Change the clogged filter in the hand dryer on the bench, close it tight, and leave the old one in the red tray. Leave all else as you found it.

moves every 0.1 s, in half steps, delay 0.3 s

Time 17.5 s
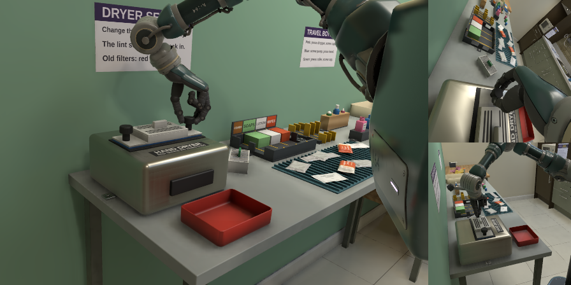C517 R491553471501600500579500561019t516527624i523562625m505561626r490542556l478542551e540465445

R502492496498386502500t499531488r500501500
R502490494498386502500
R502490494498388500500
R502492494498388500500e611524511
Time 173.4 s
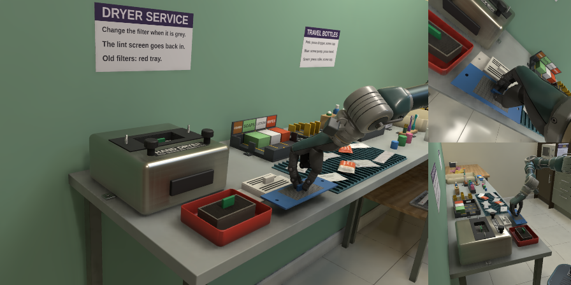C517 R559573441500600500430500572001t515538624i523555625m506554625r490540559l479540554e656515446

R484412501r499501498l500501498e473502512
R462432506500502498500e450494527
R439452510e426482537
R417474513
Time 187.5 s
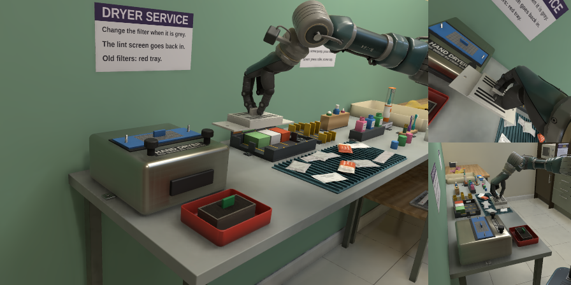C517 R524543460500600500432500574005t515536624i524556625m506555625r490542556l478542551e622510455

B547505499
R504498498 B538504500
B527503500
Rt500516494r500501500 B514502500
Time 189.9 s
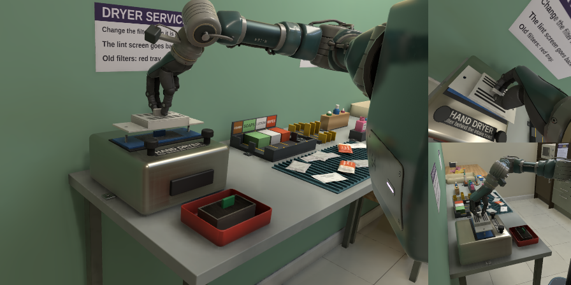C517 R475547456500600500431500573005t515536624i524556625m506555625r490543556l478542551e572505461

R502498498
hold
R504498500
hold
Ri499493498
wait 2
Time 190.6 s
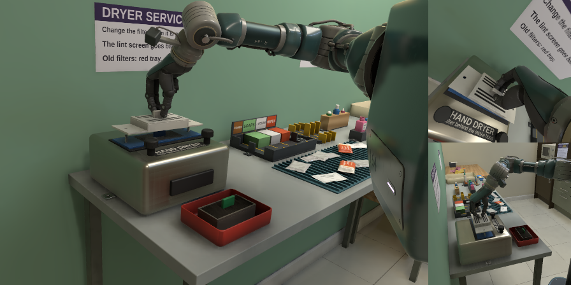C517 R475547456500600500431500573005t515536624i524556625m506555625r490543556l478542551e572505461

R502502494504498500500
R501504492506494502500t500515495i498494498
R502506494
R502506498t500514496m500492496
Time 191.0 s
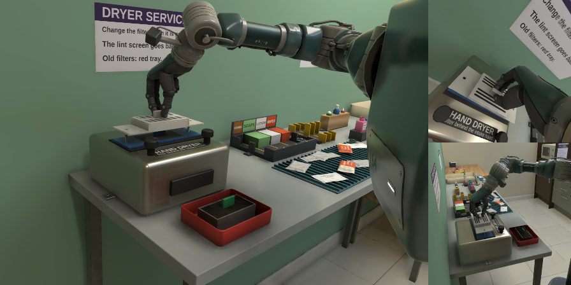C517 R475548456500600501431499572005t515536624i524556625m506556625r490543556l478542551e572505461

R502506498502500500500t500513496i499495498
R502506496t500512496
R502506496t500511496m499493496
R502506498t499510497i500496499m499494497
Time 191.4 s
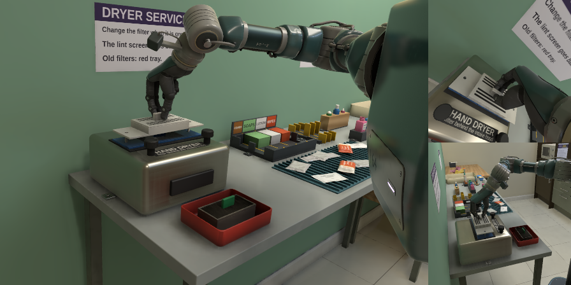C517 R475549456499600503429497571005t515536624i523556625m506555625r490543556l478542551e573506461

R502502498i500497499
Rt500511496i499496499m499493497
hold
Rm500494497
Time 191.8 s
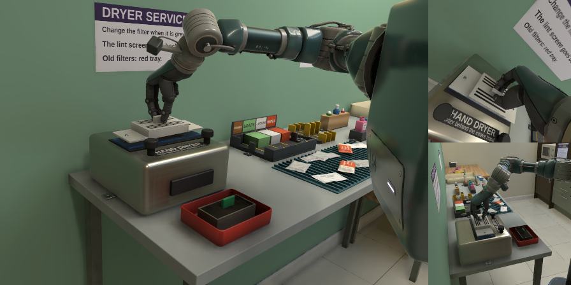C517 R475551456499600504429497571006t515535624i524556625m506555625r490543556l478542551e573506461

Rm500493497
R502502498t500512496i500495498m500492496
R502508498t500513496
R502514496
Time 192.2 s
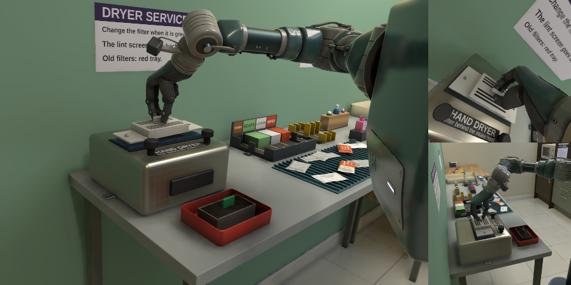C517 R475551456499600504429497571006t515535624i523556625m506556625r490543556l478542551e573506461

R502514496i499495498
R502510496
hold
hold
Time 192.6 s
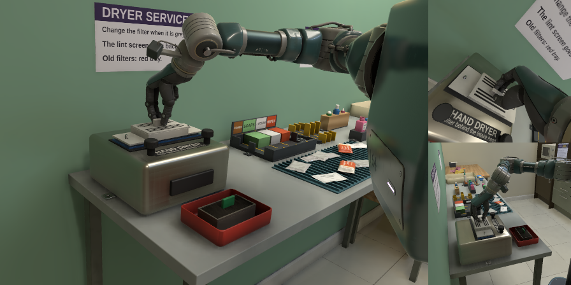C517 R475553456499600504430497571005t515535624i524556625m507555625r490543556l478542551e573506461

hold
R502498498t500506498i499498499m499496498
R502496498t500499500i500499500m500499500
Ri500501500m500501500
Rt500499500i500502500m500502500
R502496496t500498500i500503500m500502500
R502492496t500497500i500503500m500503500
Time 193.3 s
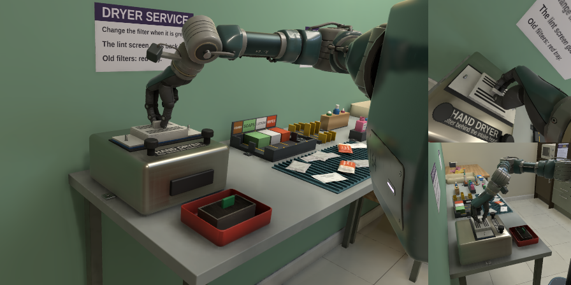C517 R475553456499600504430497571008t515534624i524557625m507556626r490543556l478542551e573506461

R501476490t500492500i500508500m500510500r500498503l500499503
R501462480t500487500i500513500m500515499r500499503
R499462458500502500500i500513500m500514500r500498507l501498506
R498474438m500508500
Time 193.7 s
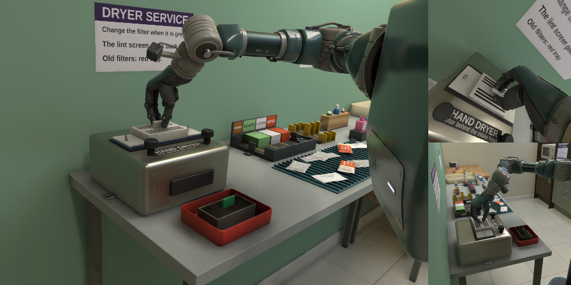C517 R475552455499600504430497571016t515531624i524561625m507561626r490543557l478541551e573506461

R496482414498502500500r500500504l500500503
R496484402498504500500r500500502l500500502e450480499
R496490408496504500500r500500502l500500502
R497498426l501499502
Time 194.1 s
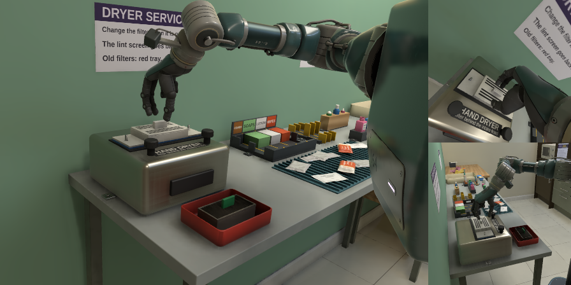C517 R475546447499600504430497572039t515520624i524574625m507574625r490541563l479539557e567504461

R501520452496500498500
R502530474496500498500r500499501
R501524490
R502510496
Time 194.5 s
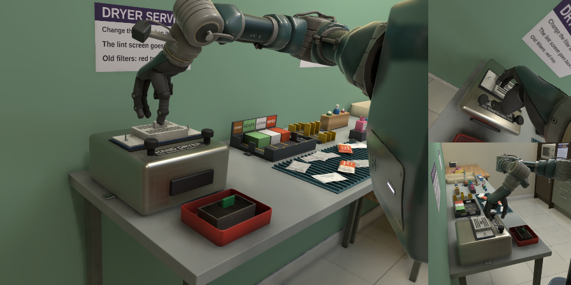C517 R474545430499600502432498573040t515519624i524574625m507574625r490541565l479539559e557502461

hold
hold
R504514496
R506532496
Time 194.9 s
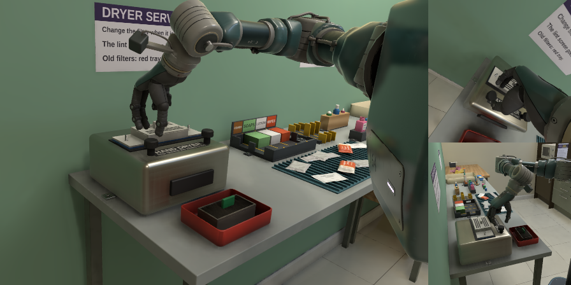C517 R474549428500600500432500573040t515519624i524574625m507574625r490540566l479539559e557502461

R506540498
R506534498
R504520498
R502508496
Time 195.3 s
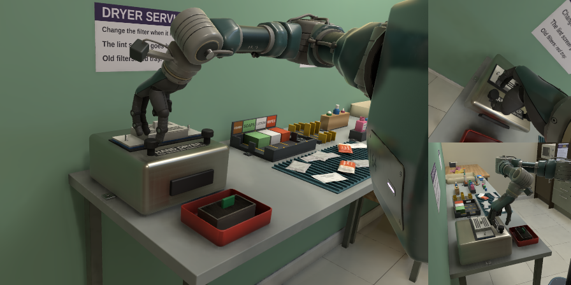C517 R474554428500600500432500573040t515519624i524574625m507574625r490540566l479539559e557504461

hold
hold
R502498498
Rt500505500i500495500m500495500
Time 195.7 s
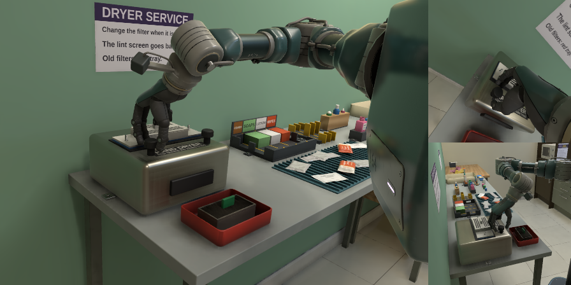C517 R474557428500600500432500573040t515519624i524574625m507574625r490540566l479539559e557505461

hold
Rm500495500
Rt500504500i500495500m500495500
Ri500495500m500495500
Rt500503500m500495500
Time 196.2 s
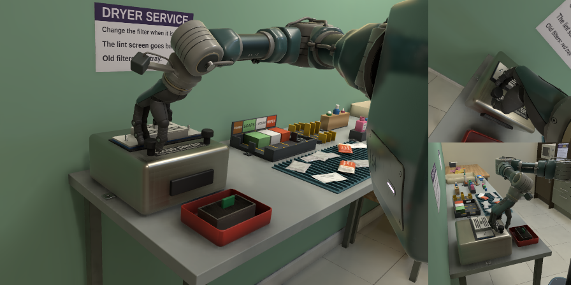C517 R474557428500600500432500573031t515524624i524570625m507570625r490540566l479539559e557505461

Rt500504500i500495500m500494500
Rt500499500i499495500m500494500
Rt500501500i499500500m500499499
Rt501509498i499498499m499497498r500500499
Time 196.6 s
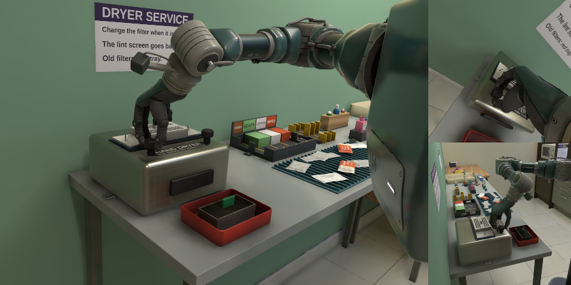C517 R474557428500600500432500573023t515526624i524564626m507564626r490540566l479539559e557504461

Rt502518495i499496498m499495497r500500497l500500498
Rt502522493i499491497m499491496
R502494498t501519494r500500497l501500497
R502488498i499489497m500490496r500500497
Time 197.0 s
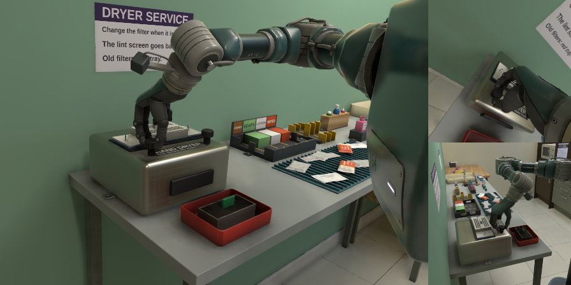C517 R474557428500600500432500573021t515528624i524564625m506563625r490540564l479539558e557504461

R502476498500494500500t501518495r500500497l501501497
R502466498500482500500r500500497
R494460504500474500500
R481458515500470500500r500501497l500500498
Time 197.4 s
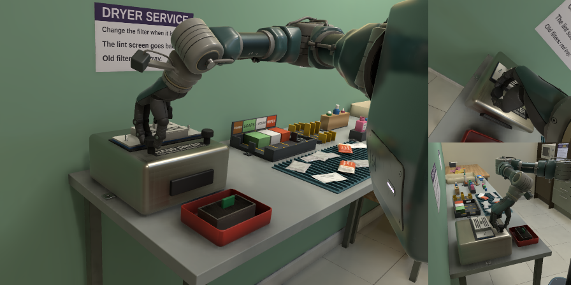C517 R475555428500600500431500572020t515528624i524564625m506563625r490540561l479539556e558504461

R462468531500470500500
R443482546500470500500
R439496550500470500500i498491497r499501498l500501499
R445500546500470500500
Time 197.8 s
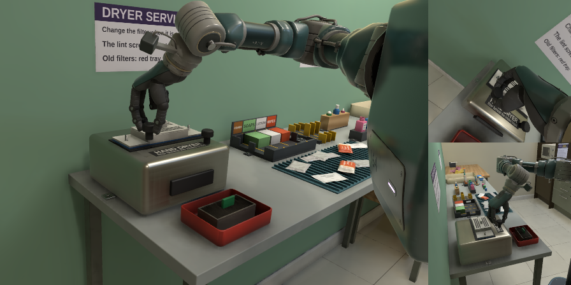C517 R471547431500600500418500557020t515528624i524563625m506563625r491541558l479540553e562503461

R462502533500470502500
R481506515500472502500r500501499l500501499
R496510502502478502500
R502510498502488500500
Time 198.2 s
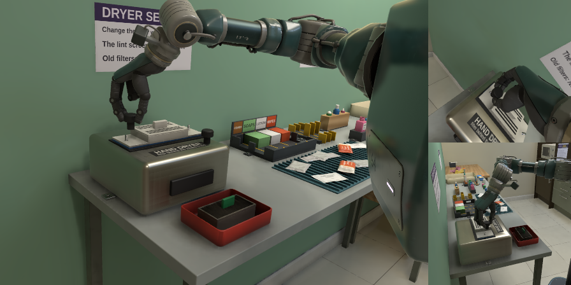C517 R459547441500600499408501539020t515528624i524563625m506563625r490541557l479541552e560504461

R504506496500496500500
R502502496
hold
hold
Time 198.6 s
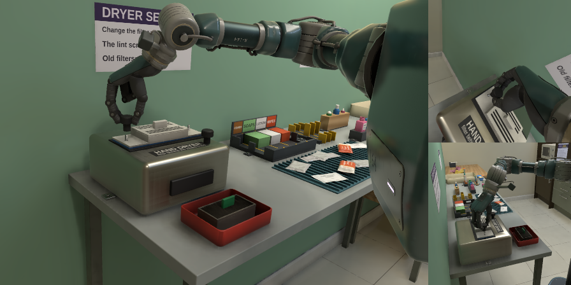C517 R459549442500600500404500529020t515528624i524563625m506563625r490542556l478542551e561504461

R502502496
R499506492
R499508492
R502506494
R504506498
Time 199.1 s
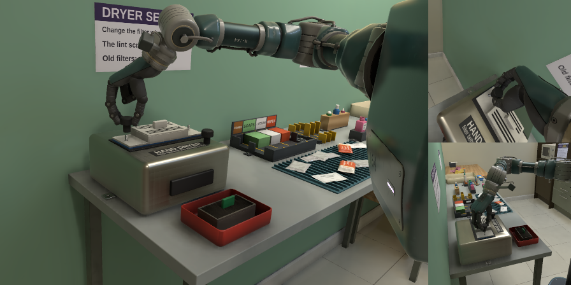C517 R459550441500600500404500529020t515528624i524563625m506563625r490542556l478542551e561504461

R504508498
hold
hold
hold
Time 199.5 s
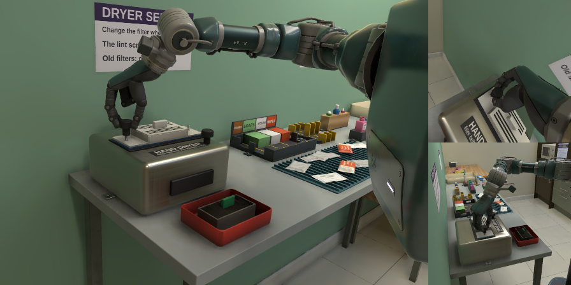C517 R459552441500600500404500529020t515528624i524563625m506563625r490542556l478542551e561505461

R502502498t501523492i498488496m500489496r500501500
R502506498500502500500t502532487i497484494m499485493e500492498
R502508498500512500500t503533487i497483494e498492500
R500504496500528500500t504533486i497482493m499483492
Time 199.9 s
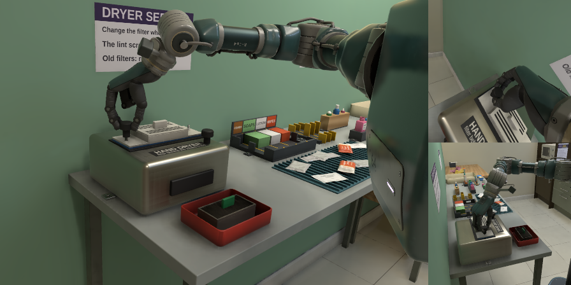C517 R459552441500600500404500529020t515528624i524563625m506563625r490542556l478542551e561505461

R502502498500562500500
R500502498500594500500
R500502498502612500500
R500502500502620500500
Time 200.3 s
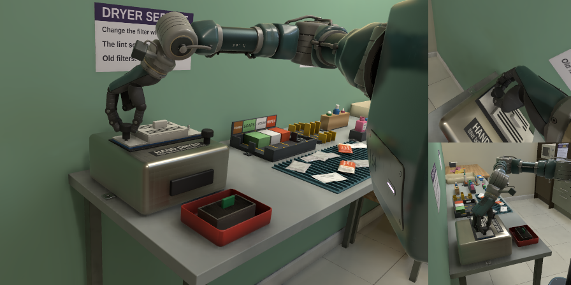C517 R459553441500600499413500548019t513529624i524563625m505562625r490543556l478542551e557503461

R500502500502622500500
R502504500502622500500e395484459
R502504500502622498500e407458454
R502504500500622498500e410434444
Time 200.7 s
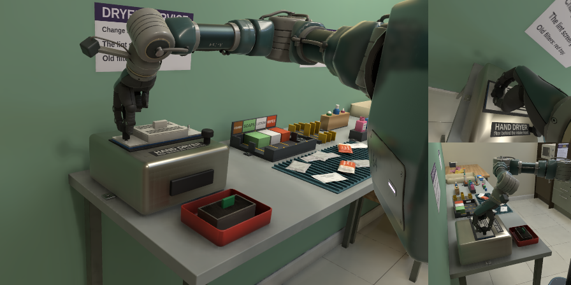C517 R459553441500600499474500597019t512529624i524562625m505562625r490543556l478542551e538502456

R502504500502622498500e422428439
R504504500502622498500t507534486e432450442
R504502502502622498500e443478452
R502502502500622500500
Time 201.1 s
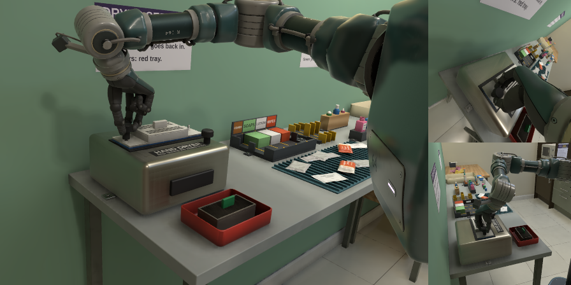C517 R459553441500600500563500577018t512529624i524562625m505562625r490543556l478542551e521491446

R504502500502622500500e466520478
R504502500502622500500
R504502500502622500500t509534486m500483493
R504502500500622502500e515522519
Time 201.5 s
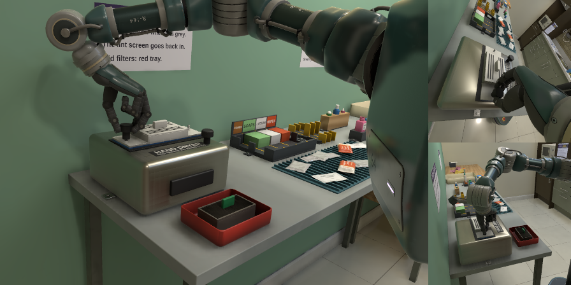C517 R458553441500600500599500515018t511529624i524562625m505562625r490543556l478542551e512490438

R504502500500624502500
R504502500502624502500
R504502500502622502500
R504502500502622502500
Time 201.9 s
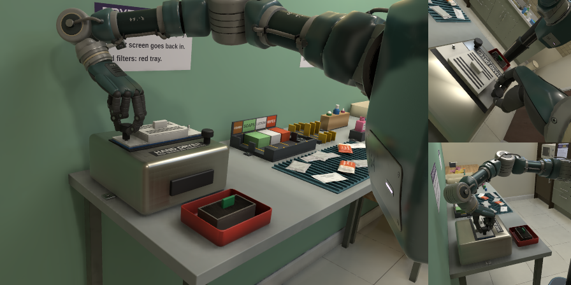C517 R458553441500600500577500436019t512529624i524562625m505562625r490543556l478542551e515493442

R504502500502624502500
R504502500502624502500
R504496500502624504500
R504490500502622504500
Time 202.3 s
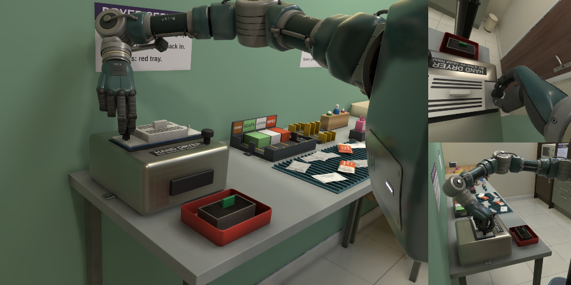C517 R458553441501600500493500400019t513529624i524562625m505562625r490543556l478542551e532494453

R502490500502612504500e596498520
R502490498502598504500e573496511
R502490496502582504500t507533486i497481493m500483492e548492505
R502490496500550504500
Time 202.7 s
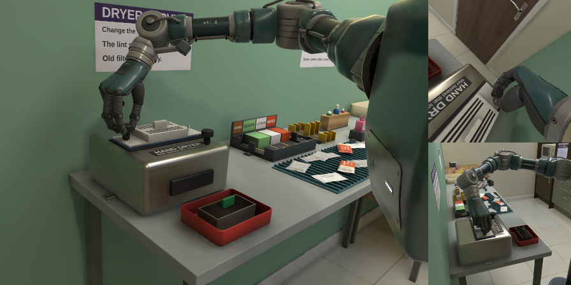C517 R458553441501600500424501435019t514529624i524564625m505563626r490543556l478542551e553494459

hold
R502490496500504502500
hold
hold
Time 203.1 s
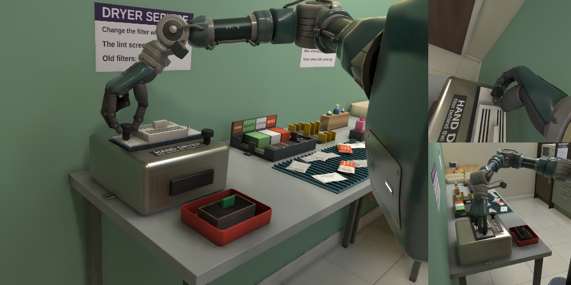C517 R458553441500600499408500461019t515529624i524564625m505562626r490543556l478542551e560493460

Rt505531487
R502490496500498502500t502516495i498491497m501492497
R502490496500496500500t500499500i500501500m500500501
Rm500501500
Rt500499500i500501500m499501500
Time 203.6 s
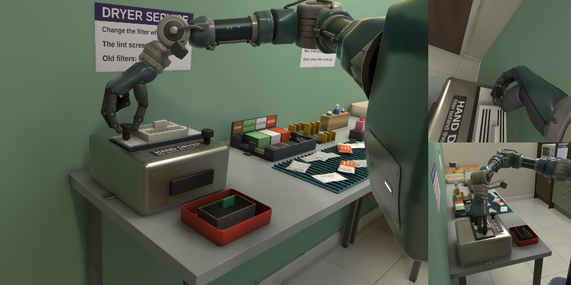C517 R458553441500600500408500461019t515529624i524564625m505563626r490543556l478542551e560493460

Rt500499500i500502500m500501499
R500496498500492502500t500497500i500503500m500502499e498514502
R500498498500462500500t501492500i500508500m501509499r500498504l500499503e480522501
R500500500500430498500i500506500m501508499r500499504e458528499
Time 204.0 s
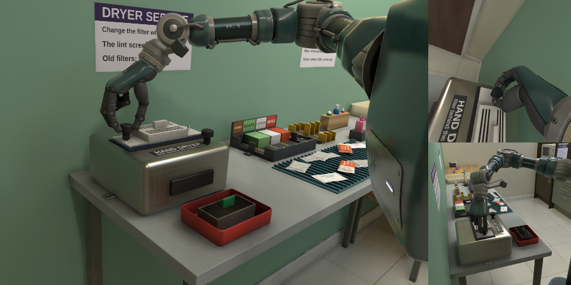C517 R458552441500600500409500460024t515527624i524566626m504566627r490543556l478542551e560493460

R498500498500404500500t500496500r500497504l501498506
R500500496498390500500m501501500r500499505
R502500494498380500500t500501500r500499505l500500503
R502498494498378498500l500500502
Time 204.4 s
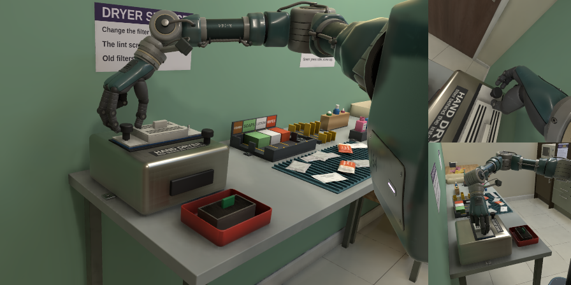C517 R458552441500600500440500420039t515520624i524573626m506574625r490540561l479540556e553497460

R502500496498376498500r500500502l500500502e380498450
R504500498498376498500r500500502
R506500498498376498500
R506500498500378498500
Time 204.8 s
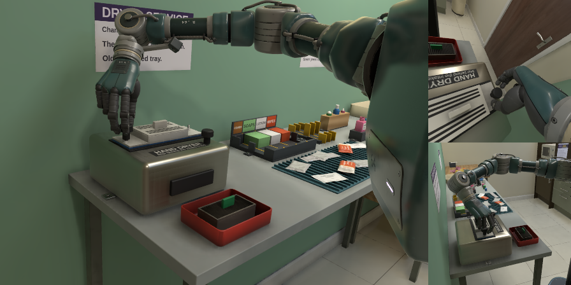C517 R458552440499600499520500402038t515521624i524573626m506573625r490540565l478539559e531497453

R504498498500378498500e430478444
R504498500502376500500e447456451
R504496502502376500500
R506498502502376500500e493464484
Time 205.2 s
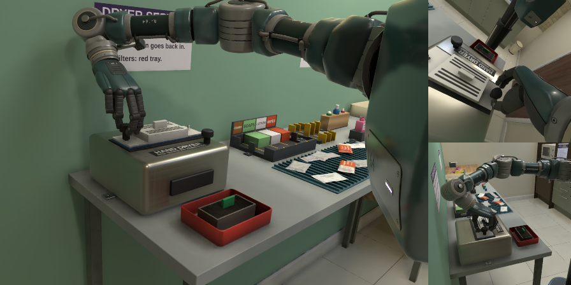C517 R458553440500600498581499441037t515521624i524573626m506573625r490540566l478539559e515496442

R504500502500378500500
R502500502500378500500
R502500502500378500500e535470518
R502498500500378500500
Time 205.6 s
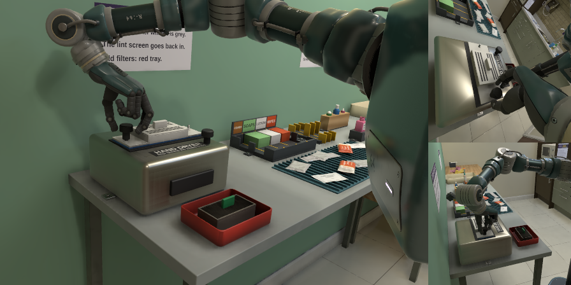C517 R459552440500600500597500523037t515521624i524573626m506573625r490540566l478539559e513488439

R502498500498378500500
R502498500498378500500
R502500498498378500500e588514554
R500498498500378500500e598536558
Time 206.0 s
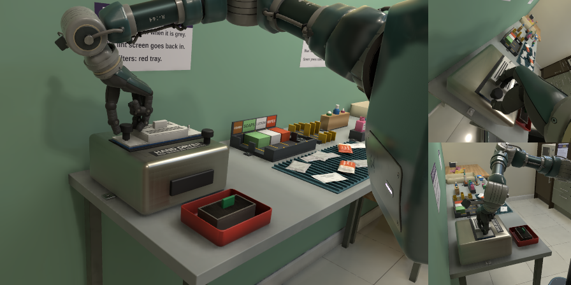C517 R459553441500600500546500589037t515521624i524573626m506573625r490540566l478539559e522482444

R500498498500378500500
R500498498500378500500e611560549
R500498498500382500500
R500498500500390500500
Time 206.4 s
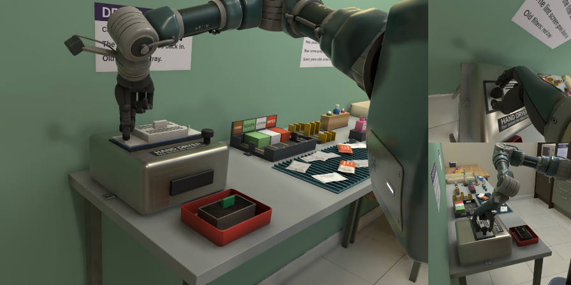C517 R459553441501600500463501593037t515521624i524573626m506573625r490540566l478539559e541487455

R500498500500402500500
R500498500498436502500
R500498500498474502500
hold
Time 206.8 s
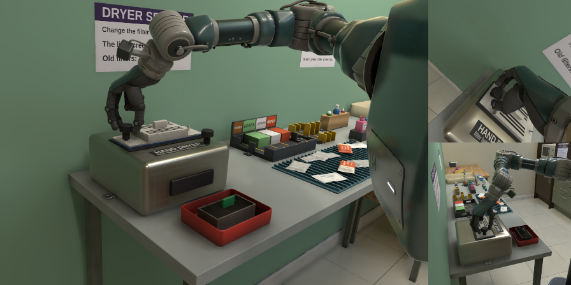C517 R459553441500600501406500535037t515521624i524573626m506573625r490540566l478539559e559497460

hold
hold
R502500498t500505500i500494500m500495500
hold
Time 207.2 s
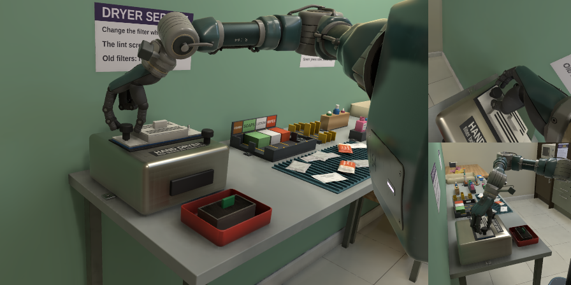C517 R458553442499600500405499530037t515521624i524573626m506573625r490540566l478539559e561498461

Ri500494500m500494500
Rt500504500i500494500m500494500
Rt500499500i500494500m500495500
Ri500494500m500494500
Ri499499500m500494500
